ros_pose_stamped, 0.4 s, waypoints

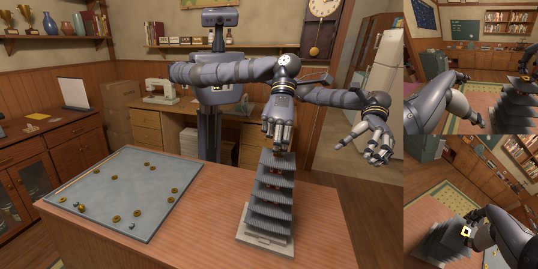R 742 -62 318, 2 -2 -100, 80 -60 3, 30, tips 14 24 124, 23 69 126, 6 69 125, -10 42 56, -22 42 51. L 787 145 293, 3 -70 -71, -93 24 -28, 96, tips 15 12 123, 21 -106 124, 4 -106 125, -13 -107 122, -28 -104 102. Base. Camera 1151 -387 580, -88 23 -42, 26 97 -1
right_pose: {position: {x: 0.7423, y: -0.0620, z: 0.3182}, orientation: {x: 0.895, y: 0.446, z: 0.004, w: 0.015}}
right_gripper: {position: 0.0302}
right_thumb: {thumb_x: 0.0140, thumb_y: 0.0240, thumb_z: 0.1243}
right_index: {index_x: 0.0234, index_y: 0.0691, index_z: 0.1255}
right_middle: {middle_x: 0.0059, middle_y: 0.0692, middle_z: 0.1254}
right_ring: {ring_x: -0.0103, ring_y: 0.0422, ring_z: 0.0564}
right_little: {little_x: -0.0219, little_y: 0.0416, little_z: 0.0511}
left_pose: {position: {x: 0.7867, y: 0.1450, z: 0.2929}, orientation: {x: 0.526, y: -0.761, z: 0.321, w: 0.202}}
left_gripper: {position: 0.0960}
left_thumb: {thumb_x: 0.0151, thumb_y: 0.0120, thumb_z: 0.1231}
left_index: {index_x: 0.0211, index_y: -0.1057, index_z: 0.1242}
left_middle: {middle_x: 0.0040, middle_y: -0.1062, middle_z: 0.1253}
left_ring: {ring_x: -0.0125, ring_y: -0.1069, ring_z: 0.1215}
left_little: {little_x: -0.0281, little_y: -0.1044, little_z: 0.1022}
base: {forward: 0.0000, left: 0.0000, turn_left: 0.000}

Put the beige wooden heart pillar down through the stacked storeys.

right_pose: {position: {x: 0.7330, y: -0.0795, z: 0.3372}, orientation: {x: 0.895, y: 0.446, z: 0.003, w: 0.016}}
right_gripper: {position: 0.0357}
right_thumb: {thumb_x: 0.0150, thumb_y: 0.0215, thumb_z: 0.1242}
right_index: {index_x: 0.0234, index_y: 0.0719, index_z: 0.1255}
right_middle: {middle_x: 0.0059, middle_y: 0.0721, middle_z: 0.1253}
right_ring: {ring_x: -0.0103, ring_y: 0.0402, ring_z: 0.0624}
right_little: {little_x: -0.0211, little_y: 0.0389, little_z: 0.0581}
left_pose: {position: {x: 0.7865, y: 0.1448, z: 0.2930}, orientation: {x: 0.527, y: -0.761, z: 0.321, w: 0.202}}
